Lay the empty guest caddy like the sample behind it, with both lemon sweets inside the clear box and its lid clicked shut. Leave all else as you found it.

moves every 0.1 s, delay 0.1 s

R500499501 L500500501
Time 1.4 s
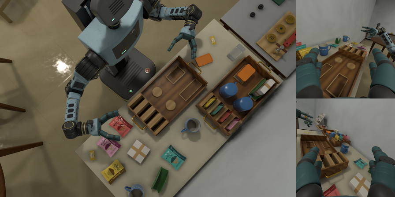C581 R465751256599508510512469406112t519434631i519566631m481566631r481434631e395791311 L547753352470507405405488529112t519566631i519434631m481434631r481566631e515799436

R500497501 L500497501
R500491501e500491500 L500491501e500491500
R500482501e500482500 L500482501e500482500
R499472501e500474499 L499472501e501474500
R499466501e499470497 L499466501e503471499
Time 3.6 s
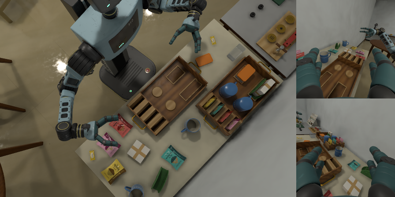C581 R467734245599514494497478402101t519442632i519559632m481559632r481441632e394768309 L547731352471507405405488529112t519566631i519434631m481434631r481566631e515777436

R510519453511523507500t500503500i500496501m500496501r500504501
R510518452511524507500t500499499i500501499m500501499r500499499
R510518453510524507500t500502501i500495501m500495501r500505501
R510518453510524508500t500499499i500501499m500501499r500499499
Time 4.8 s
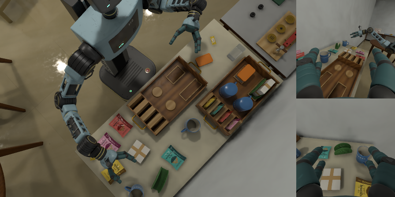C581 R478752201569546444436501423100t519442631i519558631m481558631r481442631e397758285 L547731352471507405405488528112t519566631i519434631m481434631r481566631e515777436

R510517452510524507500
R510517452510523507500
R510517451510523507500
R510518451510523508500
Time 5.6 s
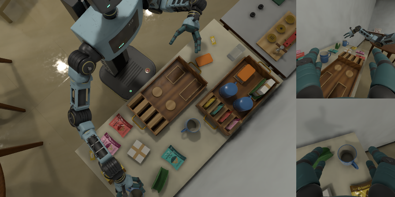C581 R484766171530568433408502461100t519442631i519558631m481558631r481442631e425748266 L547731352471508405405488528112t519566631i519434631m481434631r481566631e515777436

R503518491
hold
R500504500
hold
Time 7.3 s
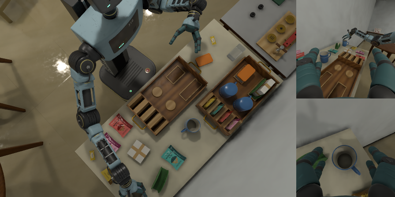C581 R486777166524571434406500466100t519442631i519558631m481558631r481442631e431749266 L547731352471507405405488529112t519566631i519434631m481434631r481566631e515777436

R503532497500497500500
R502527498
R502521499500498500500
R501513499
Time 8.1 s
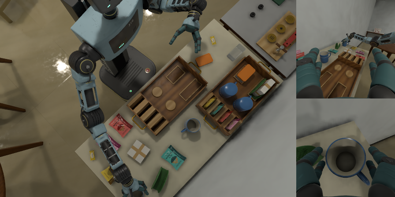C581 R487790164526571435407500463100t519442631i519558631m481558631r481442631e434750267 L547731352471507405405488529112t519566631i519434631m481434631r481566631e515777436

Rt500507500i500494500m500494500r500506500 Lt500495500i500505500m500505500r500495500
Rt500513500i500488500m500488500r500512500
Rt500513500i500488500m500488500r500512500 Lt500495500i500505500m500505500r500495500
Rt500513500i500488500m500488500r500512500 Lt500496500i500505500m500505500r500495500
Rt500511500i500488500m500488500r500512500 Lt500491502i500513503m500513503r500487503
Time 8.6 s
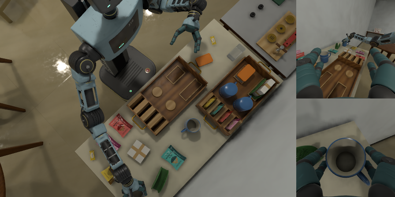C581 R487790164526571435407500463076t519455631i519547631m481547631r481453631e434750267 L547731352471507405405488529105t519560631i519439631m481439631r481561631e515777436

Rt500506500i500490500m500490500r500510500 Lt500498500i500502500m500502500r500498500
Ri500493500m500494500r500505500 Lt500491501i500514502m500514502r500486502
Rt500510500i500485500m500486500r500512500 Lt500503498i500496498m500496498r500504498
Rt500515498i500478498m500479498r500519498 Lt500503499
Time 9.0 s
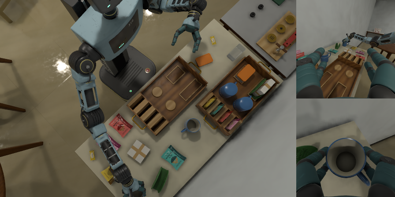C581 R487790164526571435407500463069t519458631i519544631m481543631r481458631e434750267 L547731352471507405405488529087t519553632i519449633m481449633r481551633e515777436

hold
Rt500515499 Lt500502500i500496499m500496499r500504499
Rt500514499
R500497502
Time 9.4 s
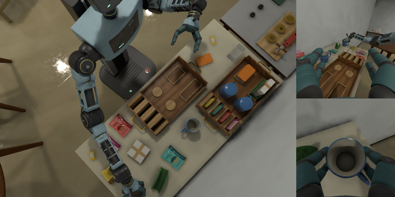C581 R487790164526571435407500463068t519459631i519543631m481543631r481459631e434750267 L547731352471507405405488529100t519558631i519442631m481442631r481558631e515777436

R500488502
R500476503500500499500e493494496
R503462508501499497500
R506455517503498494500
R514457533506497489500
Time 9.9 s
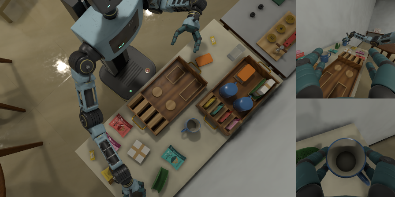C581 R488783165527571435407502462068t519459631i519543631m481543631r481459631e431749266 L547731352470507405405488529100t519558631i519442631m481442631r481558631e515777436

R520465547509495484500 L500500500499500501500
R526474558511494481500 L502505492496502506500
R527481564513493479500 L504510483493504512500
R528485566513493478500 L506515475491505518500
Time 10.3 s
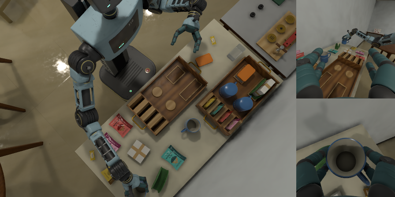C581 R494773179541571443411519459068t519459631i519543631m481543631r481459631e424753269 L548732351469505405406486530100t519558631i519442631m481442631r481558631e514777435

R529487566514493477500e486523522 L507517471491505521500
R529487566514493477500e489523523 L507518469491505523500
R529487566514493477500e492524525 L507518468492504524500
R529488567514493477500e496525528 L507518468494504525500
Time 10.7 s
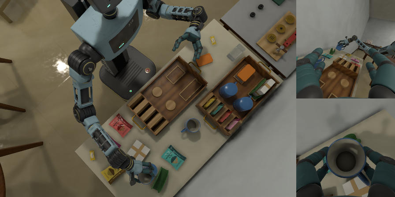C581 R504768202563565458423548458068t519459631i519543631m481543631r481459631e420761277 L550737341464485408414467538100t519558631i519442631m481442631r481558631e511780427

R529488567514493477500e499525530 L507519467496503526500
R529488567514493477500 L507519467497503526500
R530488567513493477500 L507519467499502526500
R530488566513493477500 L506519467501501526500
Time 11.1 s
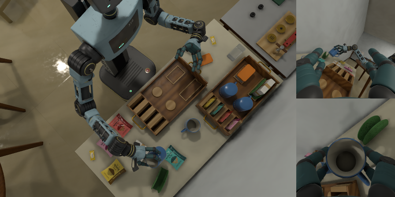C581 R513764222580553472440570462068t519459631i519543631m481543631r481459631e420768286 L553743330467471410427447544100t519558631i519442631m481442631r481558631e509781419

R530488566513493477500 L507518466503501526500
R530488566514493477500 L506518466504500525500
R530488567514493477500 L507518466506499525500
R530488567514494477500 L507518466508498525500
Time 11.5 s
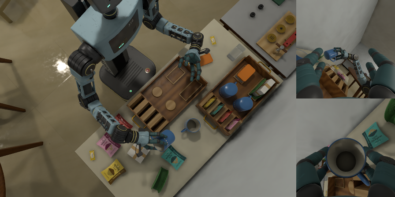C581 R521761240591539483458585469068t519459631i519543631m481543631r481459631e422775299 L555748321473466410442431543100t519558631i519442631m481442631r481558631e508781413

R529489566513494477500 L507518467510498524500
R529488565513494478500 L507517468511497523500e497499485
R528489563512493478500 L506515471511497520500
R526489558511494480500 L504510480508497514500
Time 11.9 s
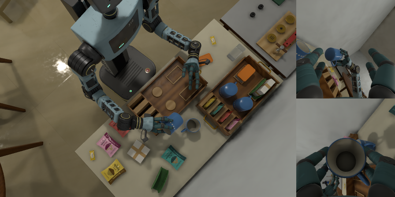C581 R531757263599515494484597481068t519459631i519543631m481543631r481459631e425780314 L558754309485470406464413534100t519558631i519442631m481442631r481558631e507780408

R523490552510495482500 L502506489505498508500
R520492545509495484500
R517493538508496487500
R511495526505497491500
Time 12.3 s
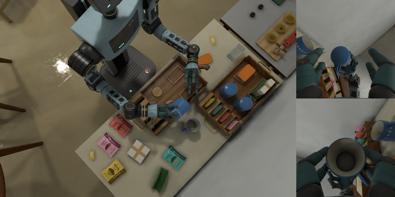C581 R537754277600500499500600490068t519459631i519543631m481543631r481459631e427781324 L559756306488472405470410530100t519558631i519442631m481442631r481558631e507780407

hold
hold
hold
hold
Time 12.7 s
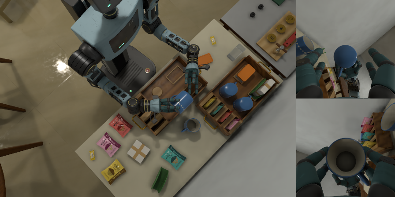C581 R539754282600494501506600494068t519459631i519543631m481543631r481459631e428781327 L559756306488473405470409530100t519558631i519442631m481442631r481558631e507780407

hold
hold
L499499501
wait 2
L492497491500501500500
L485496480
L479495471
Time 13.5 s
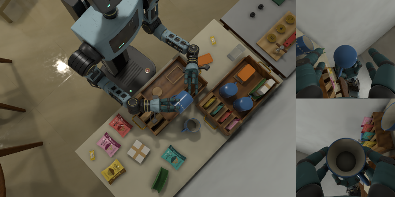C581 R539754282600494501506600494068t519459631i519543631m481543631r481459631e428781327 L557755304488473405470409530100t519558631i519442631m481442631r481558631e507780406

L478495468500501500500
L480496472
L483496477500501500500
L489498486
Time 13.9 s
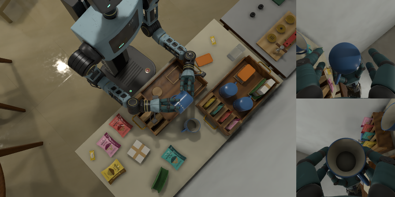C581 R539754282600494501506600494068t519459631i519543631m481543631r481459631e428781327 L551754294487473405470409530100t519558631i519442631m481442631r481558631e506779401

hold
hold
hold
hold
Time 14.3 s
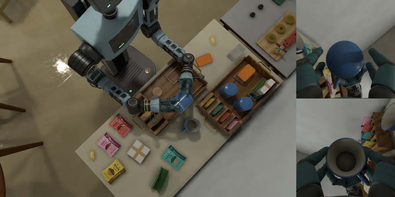C581 R539754282600494501506600494068t519459631i519543631m481543631r481459631e428781327 L550754292487473405470409530100t519558631i519442631m481442631r481558631e506779400

Lt500494500i500506500m500506500r500494500
Lt500488500i500512500m500512500r500488500
Lt500488500i500512500m500512500r500488500
Lt500488500i500512500m500512500r500488500
Lt500488500i500512500m500512500r500488500
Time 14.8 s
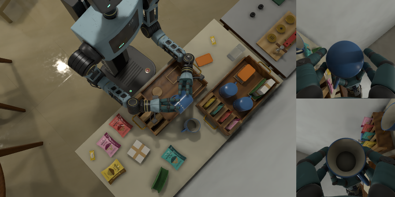C581 R539754282600494501506600494068t519459631i519543631m481543631r481459631e428781327 L550754292487473405470409530074t519545631i519454631m481454631r481546631e506779400

Lt500499500i500503500m500503500r500497500
Lt500496500i500508500m500509500r500493500
L499499501t500491499i500516499m500517499r500486499
Lt500487499i500520498m500521498r500481498
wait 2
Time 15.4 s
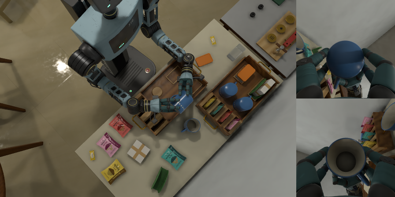C581 R539753282600494501506600494068t519458631i519543631m481543631r481459631e428781327 L550754292486473405470409530066t519541631i519459631m481458631r481540631e506779400

Rt500510500i501484499m501485499r501514499 Lm500520498
R500499501t500504500i500495500m500495500r500505500
Rt500499500i500501500m500501500r500499500
R498499501t500497500i500503500m500503500r500497500 L499499501500501500500
R490499496t500495500i500505500m500505500r500495500 L498499503501502497500
R479500490t500486500i500514500m500514500r500486500 L496499503502505492500
R466500481t500488500i500510500m500510500r500488500 L488498500503507486500e514499500
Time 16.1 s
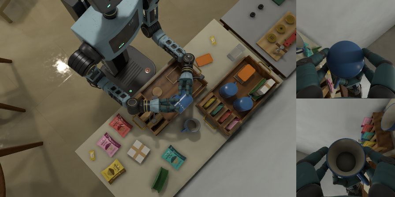C581 R537753280600494501506600494082t519452631i519549631m481549631r481453631e426781326 L550754293484474405469410530066t519541631i519459631m481458631r481540631e507779401

R457500475498500503500t500493500i500506500r500492500 L479497494504510482500
R456499468496500508500 L472498490505511479500
R459499464493500514500 L471499489506512478500
R466498463490500519500 L474501490506511477500
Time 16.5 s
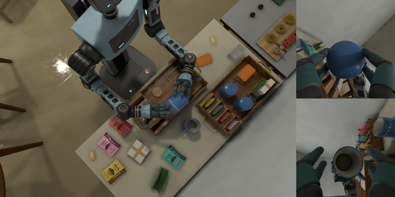C581 R523754270600503501498599489095t519444631i519555631m481555631r481445631e418780321 L541754290467486407452417529066t519541631i519459631m481458631r481540631e512778400

R473497464489500522500 L477502491506511477500
R477497465488500524500 L481503493506511477500
R480496466488501524500 L484503494506511477500
R480497466488501524500 L487504496507511477500
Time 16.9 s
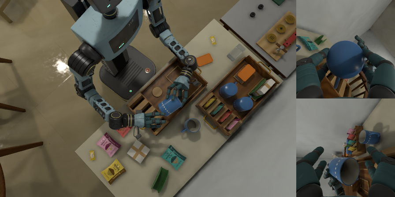C581 R516754259596527500474594477095t519444631i519555631m481555631r481445631e413776305 L535755287455502411437429530066t519541631i519459631m481458631r481540631e520777399

R480497467488501523500 L488505496507510476500e524490490
R480497467488500524500 L489506497507510476500
R481497467488500524500 L491506497507509476500
R481497467488500524500 L492507498507509477500
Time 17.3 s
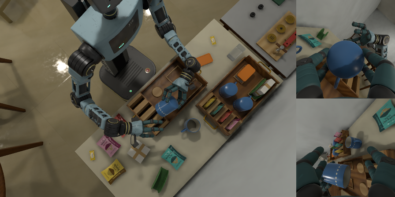C581 R511754249588547496454582466094t519444631i519555631m481555631r481445631e411769291 L532757285449518416425442532066t519541631i519459631m481458631r481540631e528774396

R481497467488500523500 L494507499508509477500
R482497469489500523500 L495508500508508476500
R483497472490500521500 L496509500508508476500
R488498480492501515500 L498510501508507476500
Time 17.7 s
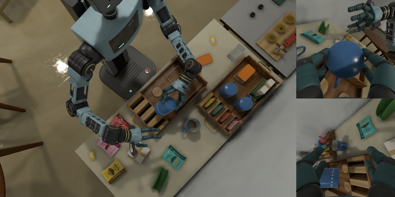C581 R506754239575566489437565457094t519444631i519555631m481555631r481445631e410760279 L530760285450538423416459535066t519541631i519459631m481458631r481540631e535770394

R492498489495501509500 L500510502509507476500
L504512504509507476500e517485490
L507513506509506476500e516485491
L512516507509506476500e515486493
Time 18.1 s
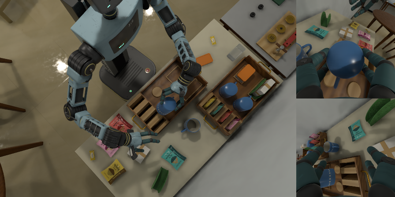C581 R504754235569571485432558455094t519444631i519555631m481555631r481445631e410756276 L531765285456558431410478538066t519541631i519459631m481458631r481540631e540765392

L515519509510505477500e515487496
L516526509509505479500e512491499
L515533509508504482500
L510536506505503487500
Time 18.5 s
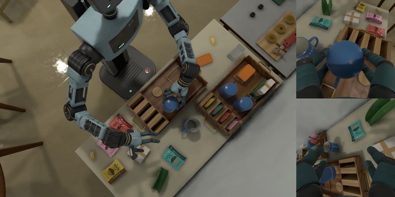C581 R504754235569571485432557455094t519444631i519555631m481555631r481445631e410756276 L535773288468573440409495542066t519541631i519459631m481458631r481540631e544762391

L506535504503501492500
L502525503
hold
hold
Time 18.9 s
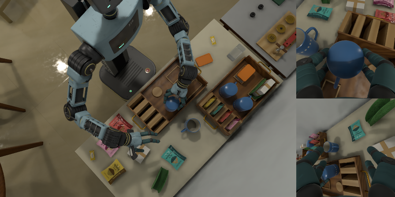C581 R504754235569571485432557455094t519444631i519555631m481555631r481445631e410756276 L537782289473577442410500543066t519541631i519459631m481458631r481540631e544763393

hold
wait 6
L500500502
L500502502501501501500
L500504502
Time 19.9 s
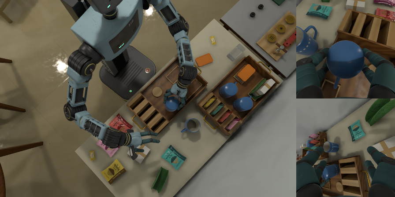C581 R504754235569571485432558455094t519444631i519555631m481555631r481445631e410756276 L537782289472577442410500543066t519541631i519459631m481458631r481540631e544763393

L500505501
L500506501
L500506501
L500506502
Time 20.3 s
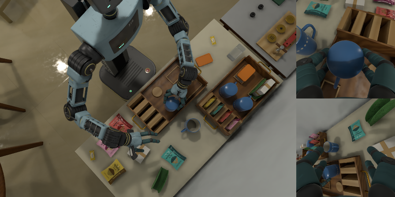C581 R504754235569571485432558455094t519444631i519555631m481555631r481445631e410756276 L537784289471577443410499544066t519541631i519459631m481458631r481540631e544763393

L500506502
L500506502
L500506502
L499506501
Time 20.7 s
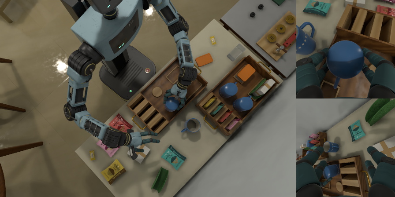C581 R504754235569571485432558455094t519444631i519555631m481555631r481445631e410756276 L537786289471577443410499543066t519541631i519459631m481458631r481540631e544764394

L499506501
L499505501
hold
hold
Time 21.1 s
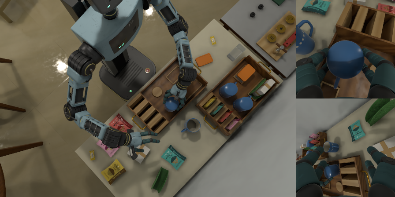C581 R504754235569571485432558455094t519444631i519555631m481555631r481445631e410756276 L537788289471577443410499544066t519541631i519459631m481458631r481540631e543764394

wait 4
L501500502
hold
hold
L500500501
hold
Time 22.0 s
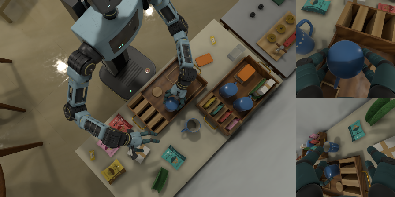C581 R504754235569571485432558455094t519444631i519555631m481555631r481445631e410756276 L537788289471577443410499543066t519541631i519459631m481458631r481540631e543764394

hold
R490504500500498504500t500494500i500506500m500506500r500494500 Lt500494500i500509500m500510500r500491500
R479509498500495508500 Lt500499500i500499500m500500501r500499500
R466515496500492514500 Lt500502500i500498500m500498500r500502500
R457519495500491518500 L500499502t500504500i500496500m500496500r500504500
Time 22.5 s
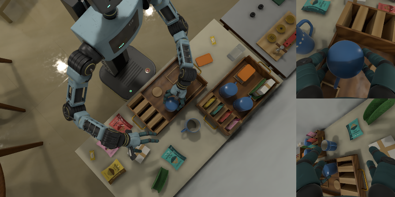C581 R497757234564576489429551451106t519439631i519561631m481561631r481439631e408755276 L537788289471577443410499543070t519543631i519457631m481456631r481542631e543764394

R450522494500489521500 L501489503t500510500i500490500m500490500r500511500e499500499
R446524494500489522500 L503477507t500514500i500487500m500487500r500514500
R443525494500488523500 L507463513500499501500t500509500i500490500m500492500r500510500
R442525494501488524500 L514457521500497502500i500495500
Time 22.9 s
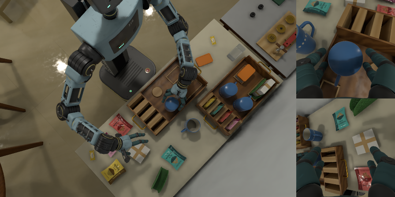C581 R483764232548587494426537444107t519438631i519561631m481561631r481439631e401751276 L538783290471577443410498543093t519555631i519446631m481445631r481553631e544764394

R442526494501487524500 L525459533500494503500
R443526494501487524500 L536466543500491505500e515498530
R443526494500487524500e481480500 L544475552500488506500e513501540
R444526494500488524500e478473499 L548482557500487507500e510502545
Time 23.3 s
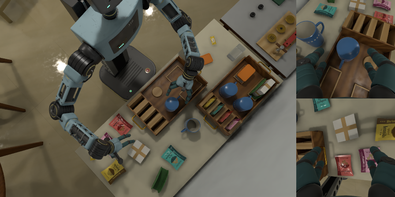C581 R463773229523597500428517433107t519438631i519561631m481561631r481439631e395746276 L549771304473576440406494534094t519555631i519445631m481445631r481555631e549763402

R447526495500489523500e480474500 L550488559501486507500e508501548
R453526495500490520500e485480500 L551490559501485507500e506499548
R465527497500492515500 L551492559501484507500e504497547
R477527498500495510500 L551492559501483507500e502496546
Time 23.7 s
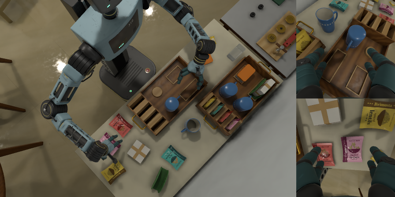C581 R450781227505600501433504426107t519438631i519561631m481561631r481439631e390740276 L562768319477574437403488521094t519555631i519445631m481445631r481555631e550763417

R488521500 L551491559501481507500e500495545
R494512501499499503500 L552490559501480507500e499493542
L552489558500478507500e498492540
L552488557500477506500e497492537
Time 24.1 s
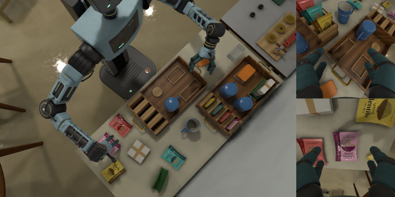C581 R447786227500600501434501424107t519438631i519561631m481561631r481439631e389740277 L578766337485573433402480501094t519555631i519445631m481445631r481555631e550761431

L552487557500476505500e496492534
L552487556500475504500e495492530
L550486553500474503500e495492526
L547486550500474502500e495492523
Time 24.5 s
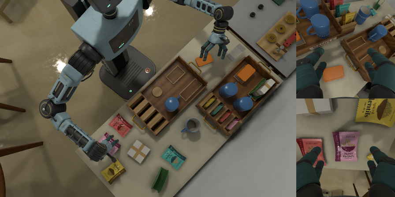C581 R447786227500600500434500424107t519438631i519561631m481561631r481439631e389740277 L593762354498572430406475476094t519555631i519445631m481445631r481555631e548759441

L541485543500474501500e496494518
L535484535500474500500
L524483520499474498500
L513483507499475496500
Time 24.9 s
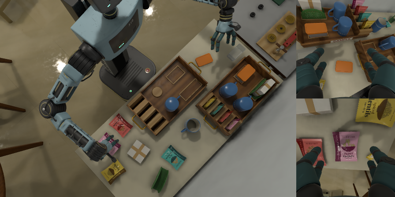C581 R447786227500600500434500424107t519438631i519561631m481561631r481439631e389740277 L605757365516572432416474452094t519555631i519445631m481445631r481555631e547757446

L505486500499481496500
hold
hold
hold
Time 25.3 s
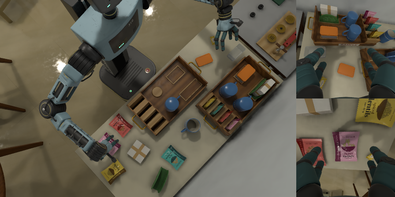C581 R446786227500600500434500424107t519438631i519561631m481561631r481439631e389740277 L607754365530571436425476439094t519555631i519445631m481445631r481555631e546758446

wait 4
L499500500
hold
hold
hold
R500510501 L499500501
R500521501
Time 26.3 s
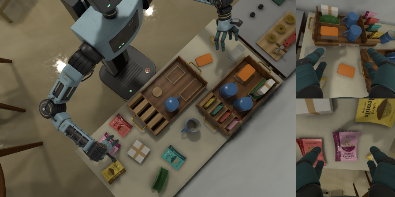C581 R447786227500600500434500424107t519438631i519561631m481561631r481439631e389740277 L607754365530571436425476439094t519555631i519445631m481445631r481555631e546758446

R500532501
R500537501
R499536501
R499533501
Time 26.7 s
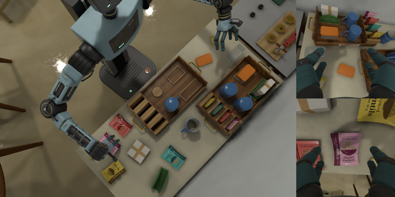C581 R447796227500600500434500425107t519438631i519561631m481561631r481439631e390742278 L607754365530571436425476439094t519555631i519445631m481445631r481555631e546758446

R499527500
R499522501
R499514501
hold
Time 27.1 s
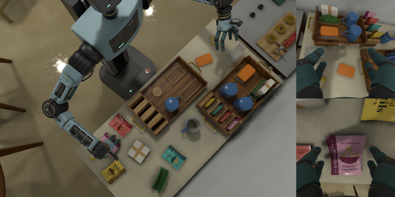C581 R447804227500600500434500424107t519438631i519561631m481561631r481439631e390745279 L607754365530571436425476439094t519555631i519445631m481445631r481555631e546758446

hold
hold
hold
Rt500516501i500493501m500492501r500507501
Rt500520501i500488502m500487502r500512502
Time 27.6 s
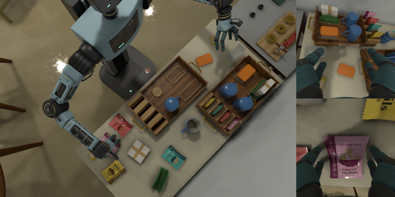C581 R446805227500600500434500424106t519439631i519561631m481561631r481439631e390745279 L607754365530571436425476439094t519555631i519445631m481445631r481555631e546758446

Rt500519500i500488502m500488502r500512502
Rt500512499i500490501m500489501r500510501
Ri500492500m500491500r500508500
Ri500493499m500493499r500507499
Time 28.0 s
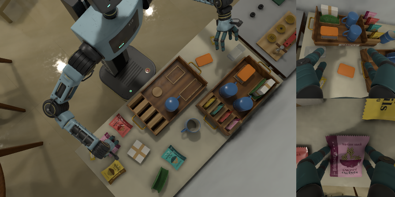C581 R447805227500600500434500424072t519461631i519549633m481548633r481452633e390745279 L607754365530571436425476439094t519555631i519445631m481445631r481555631e546758446

Ri500493499m500493499r500506499
Ri500493499m500493499r500506499
Ri500493499m500494499r500507499
Ri500494499
